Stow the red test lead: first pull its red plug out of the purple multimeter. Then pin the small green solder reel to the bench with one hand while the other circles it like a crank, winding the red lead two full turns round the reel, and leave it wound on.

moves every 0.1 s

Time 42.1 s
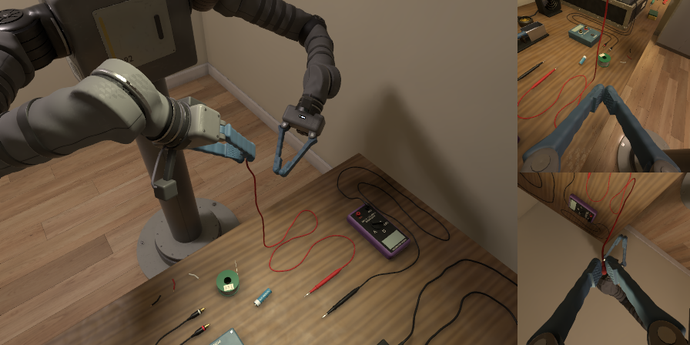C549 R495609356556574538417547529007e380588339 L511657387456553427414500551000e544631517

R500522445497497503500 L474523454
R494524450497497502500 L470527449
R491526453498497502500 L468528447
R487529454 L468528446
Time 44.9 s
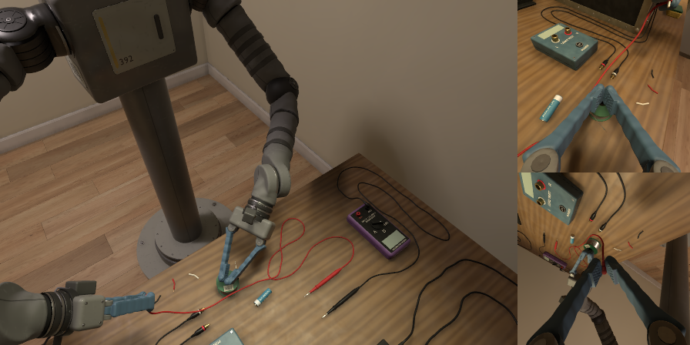C549 R443665316551577538414545524007e348606343 L479688333456552427414500551000e518649464

R467505550
R481502539
R491501521
hold
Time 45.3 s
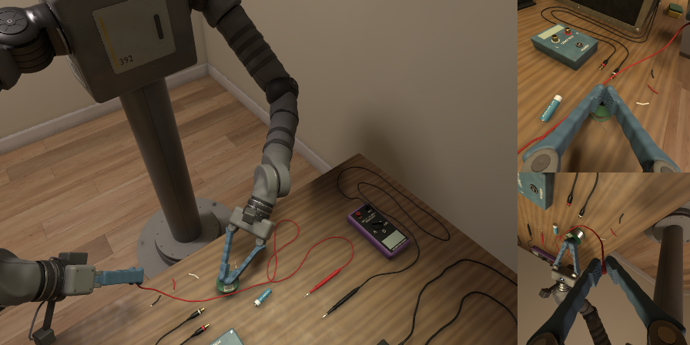C549 R436665328551577538414545524007e333606347 L479688333457552427414500551000e518649464

hold
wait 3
R501500499
R501500498
hold
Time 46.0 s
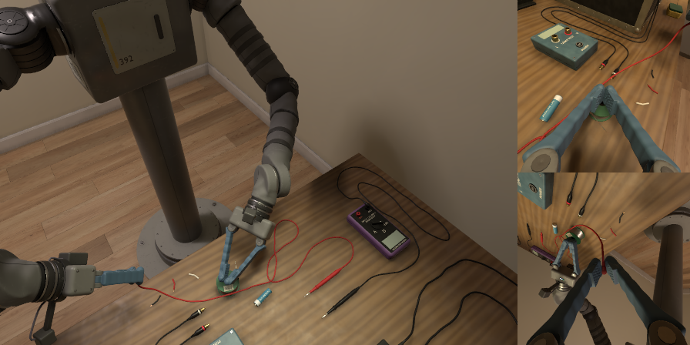C549 R436665328551577539414545524007e333606347 L479688333457552427414500551000e518649464

hold
hold
R498500511
R496499524
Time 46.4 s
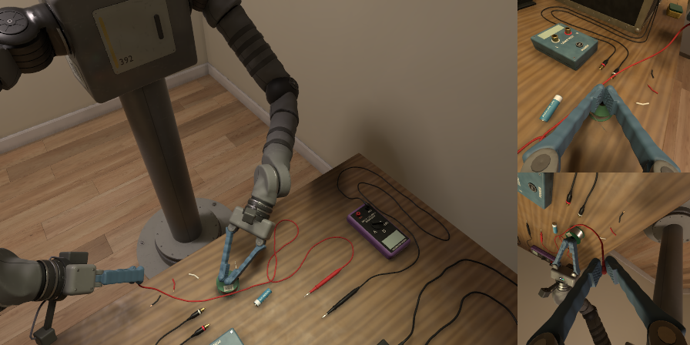C549 R436665330551577539414545524007e333606347 L479688333456552427414500551000e518649464

R495499540
R497499549
R503500557502502501500
R510501561505505502500
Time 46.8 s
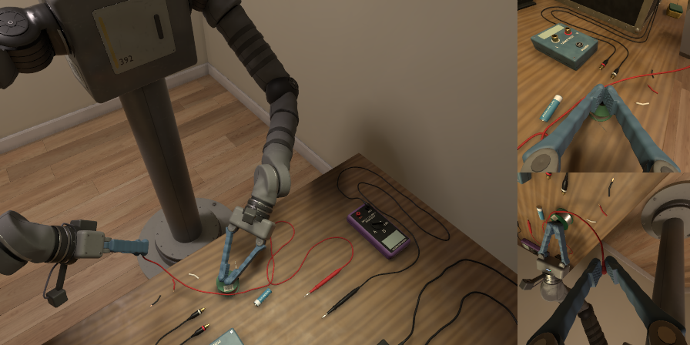C549 R436665347551577538414544525007e326604351 L479688333457552427414500551000e518649464

R521503561507508504500
R529506558508510505500
R538510552508511506500
R543515545508512506500
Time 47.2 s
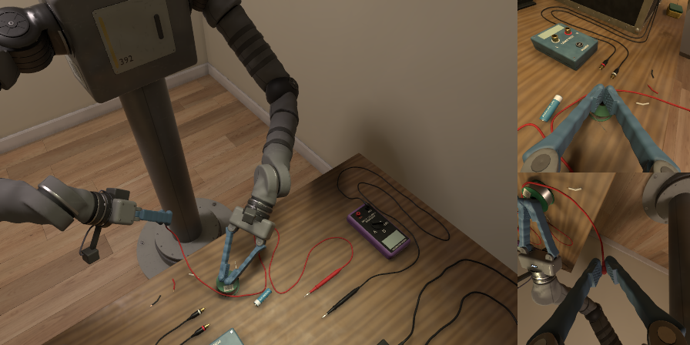C549 R447667367551577539415536539007e329608350 L479688333457552427414500551000e518649464

R549520537508512506500
R552525529508512505500
R555528521508512505500
R556528513507512505500
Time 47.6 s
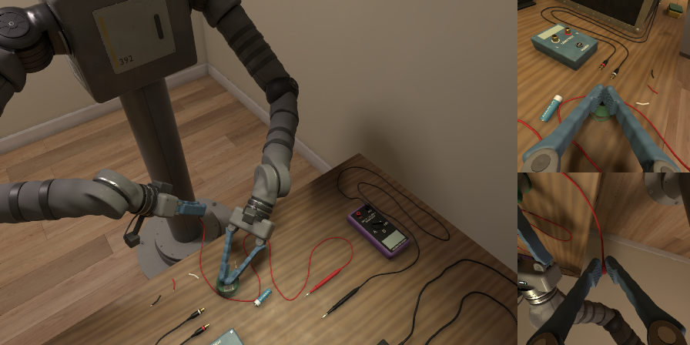C549 R465676377551576540420526554007e346618346 L479688333457552427414500551000e518649464

R549524506506511505500 L500503501
R539520500504508504500 L501498502
R526513497503506502500 L506489510
R517508496502504501500 L512477521
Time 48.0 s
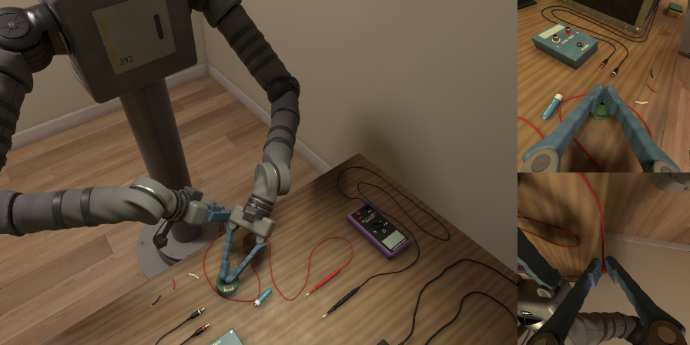C549 R478683377551577539424519562007e361625346 L480686335457553427414500551000e519649464

R514506496501504501500 L520467534
R516505496502503502500 L525464543
R518505494502504502500 L528464549e532488546
R521504492503504502500 L529464550e530487547
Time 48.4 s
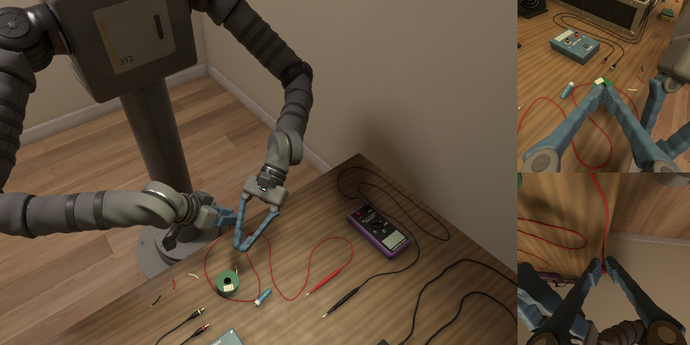C549 R483684376551577539426515566007e367626346 L489674349457553427414501550000e530645477

R527505486504507503500 L526468546
R535505479505509504500 L522473538
R540505468507512506500 L513483524
R541504458508513506500 L505493510
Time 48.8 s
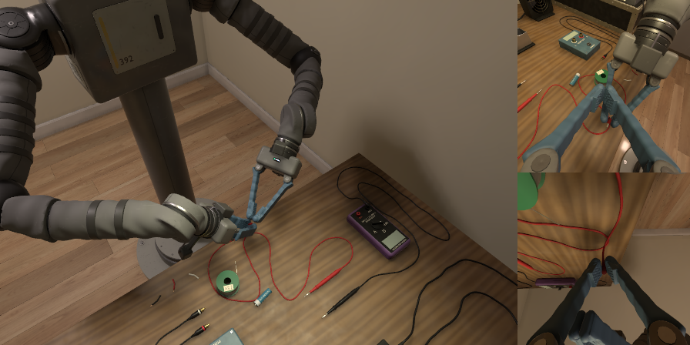C549 R495686367551577539433506574007e377627347 L496665361457553427414500551000e537641491

R535502448506511505500 L497502497
R528499442503507503500 L493509487
R516497439 L485518475
R506497440500502500500 L479526463
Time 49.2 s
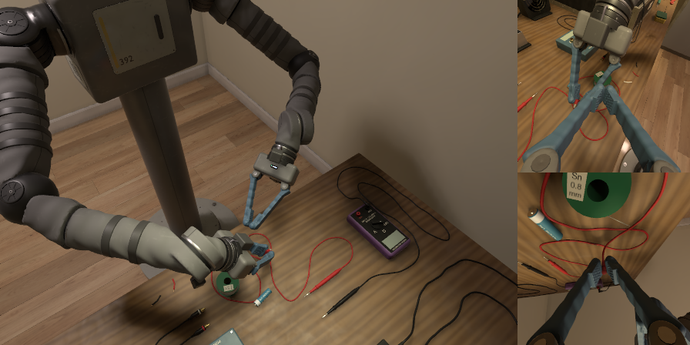C549 R504686347551577539439500579007e392625348 L493669356456553427414500551000e536642487

R497497449 L473533454
R492497460 L471535451
R490498470 L471537451
R488498475 L473536454
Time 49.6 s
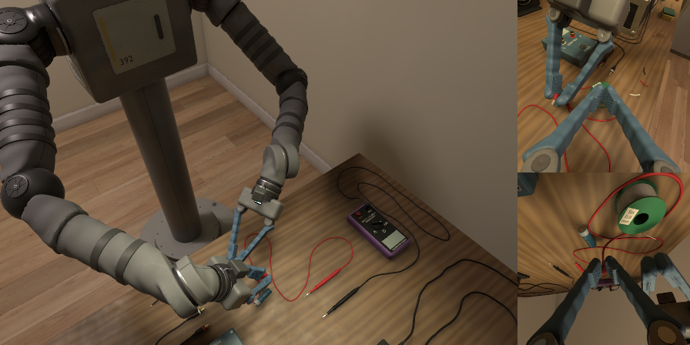C549 R501685334552576539440500580007e396621348 L483681339456553427414500552000e525647471

R490500482 L481532468
R490500486 L490525484
R482501481 L498515496
R469501473
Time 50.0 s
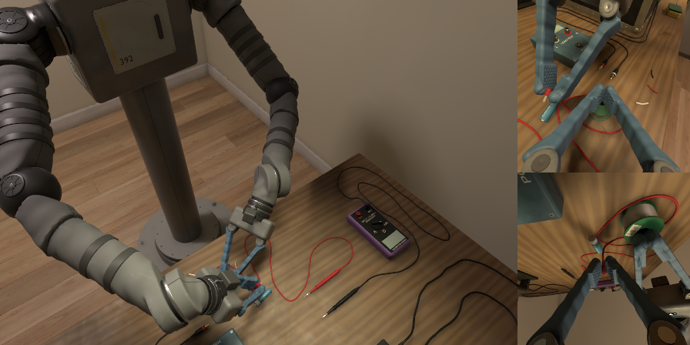C549 R496685327551577539440500580007e395620348 L479688333456552427414500551000e518649464

R456502471
R450502479 L501507500
R448502494
R447502507
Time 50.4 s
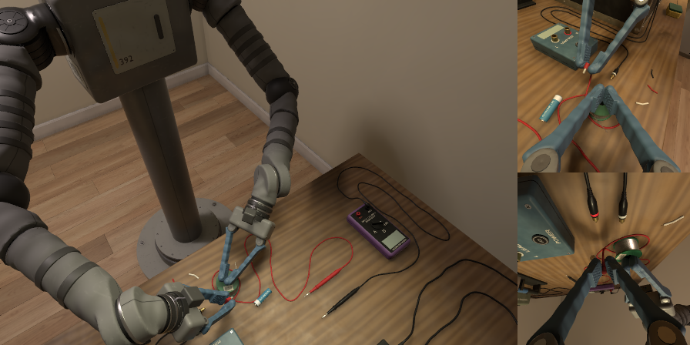C549 R479685321552577538440501580007e382620344 L479688333456552427414500551000e518649464

R449501522
R452500533
R454499541
R454499545
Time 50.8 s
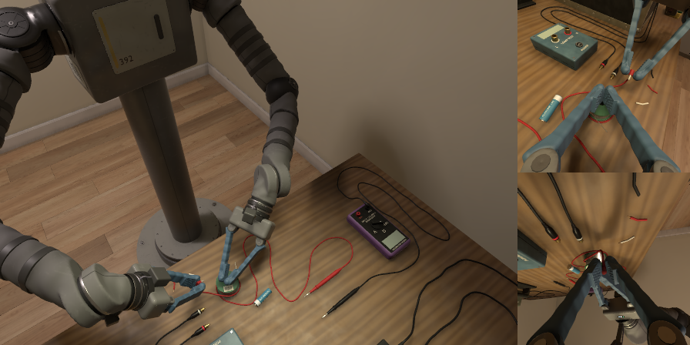C549 R462685333552577538440501580007e358620344 L479688333456552427414500551000e518649464

R452499545
R451499545
R453500546
R457500550
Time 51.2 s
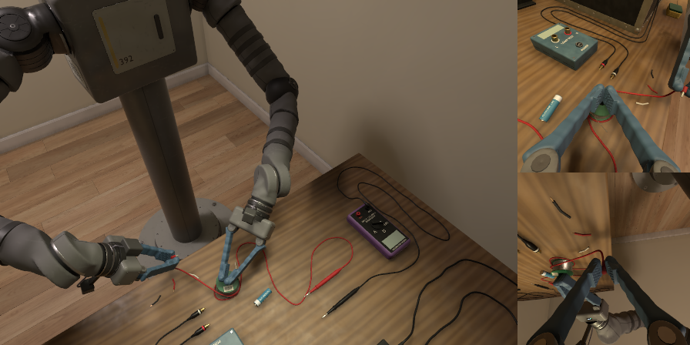C549 R446685349552577538440501580007e337618349 L479688333456552427414500551000e518649464

R465501555
R474502559501499501500
R487504563
R501505564
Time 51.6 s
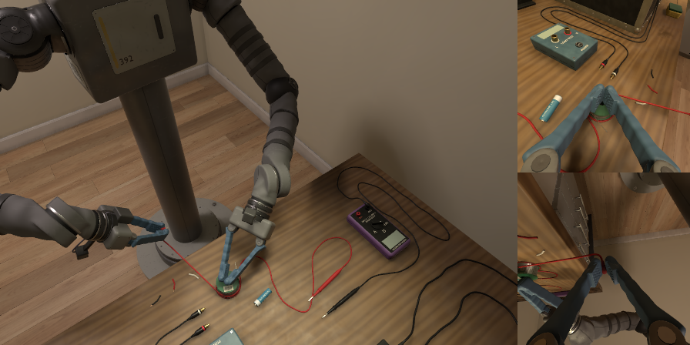C549 R438686369551577538440501580006e325614354 L479688333456552427414500551000e518649464

R517506562
R530507557
R543508548
R549507537
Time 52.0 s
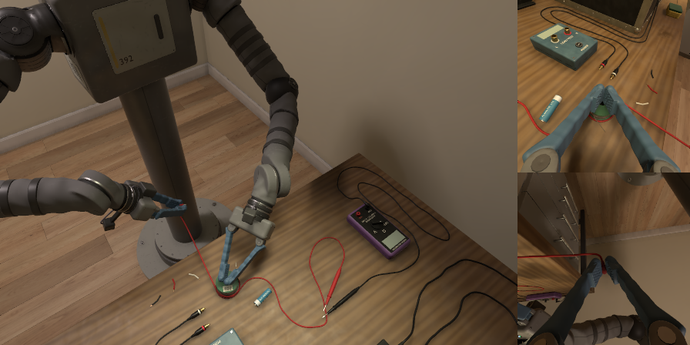C549 R449688388551577539439500580006e332622353 L479688333456552427414500551000e518649464

R538504523
R521502511
hold
hold
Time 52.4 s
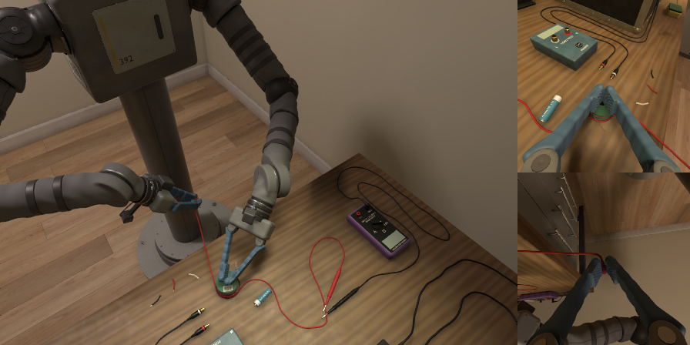C549 R456689392551577539440500580006e341628352 L479688333456552427414500551000e518649464

hold
R512501502 L501507500
R525502505 L501507499
R540503508e541513495
R550503508
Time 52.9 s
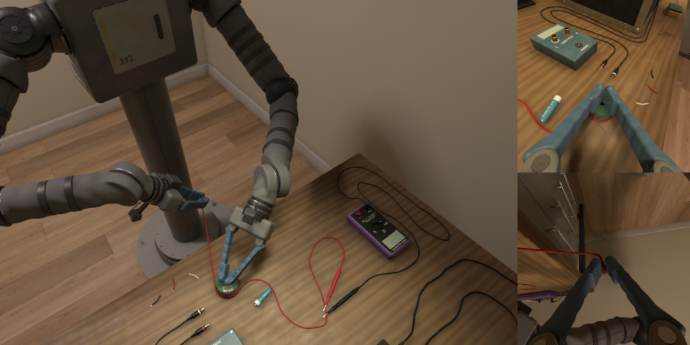C549 R462689394551577539439500579006e348630351 L479688333456552427414500551000e518649464

R558503506 L501507499
R562502502 L501506499
R555501498 L501503499
R543500496 L502498501
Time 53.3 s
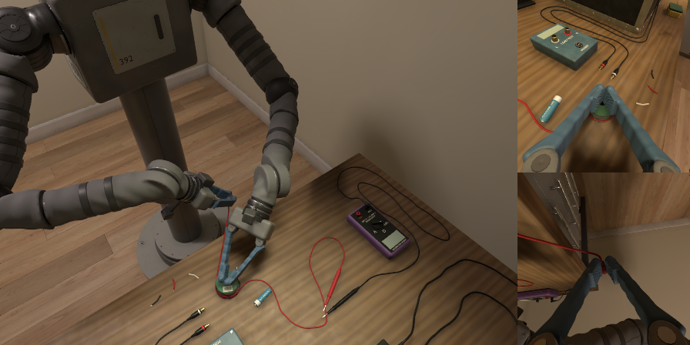C549 R482690395551577539439499579006e368634350 L479688333456553427414500551000e518649463

R526500496 L507487510
R514500498 L513476521
R507500498 L521466535
R505500499 L526465544
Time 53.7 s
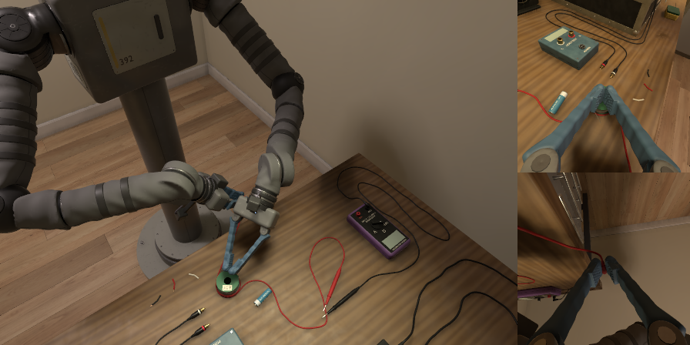C549 R488690394551577539439500580006e374635351 L483681339457553427414500551000e524647469

R505500498 L529464549
R506499499 L529464551
R509500497 L529463552
R513500497 L529463552
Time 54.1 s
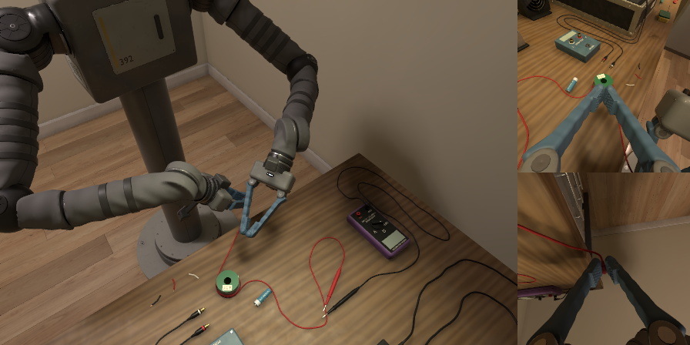C549 R491690394551577539439500580006e376635351 L493669356458553427414501550000e535642486

R517500495 L529463552
R518499495 L530463552
R519500493 L530463552
R521500492 L529464550e513476549
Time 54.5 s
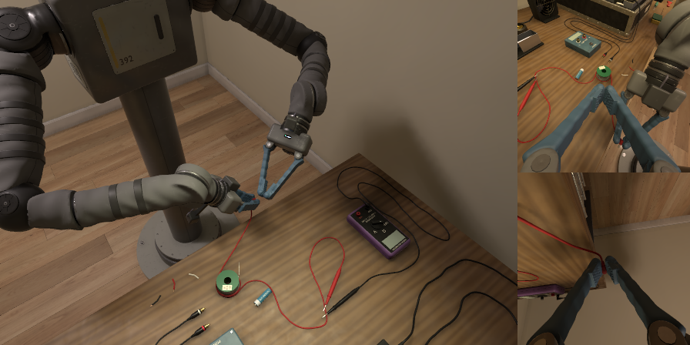C549 R496690392551577539439500579006e381635351 L504656374457553427414500550000e543634504

R531500485 L524469542
R541499478 L517477531
R548499469500502500500 L507491513
R548499464500505499500 L498503496
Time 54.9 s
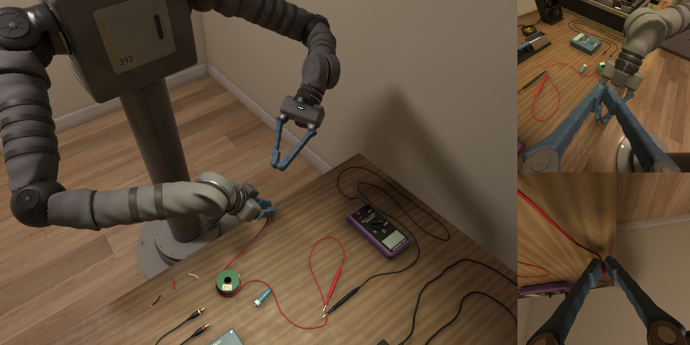C549 R509690385551577539439499579006e393633353 L510647386457553427414500551000e546628515

R542498463499508499500 L488515479
R535497463499512499500 L483521470
R531495458501517501500 L482521470
R529494452504522502500 L484520474
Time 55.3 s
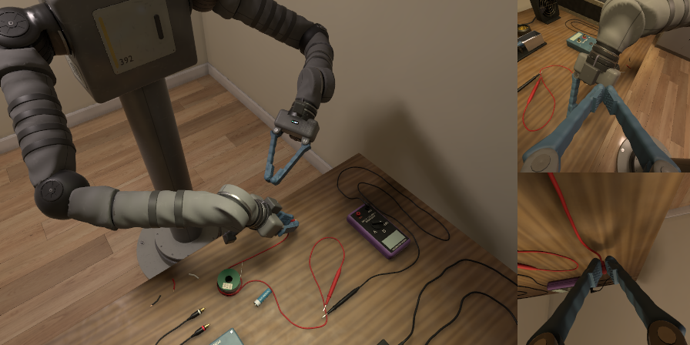C549 R522689372555577533450499586006e403631356 L505653377456553427414500551000e544632507

R526493449508528504500 L484521472
R521494451512532506500 L480525466
R515494458513531506500 L476530458
R510496465512527505500 L473533453
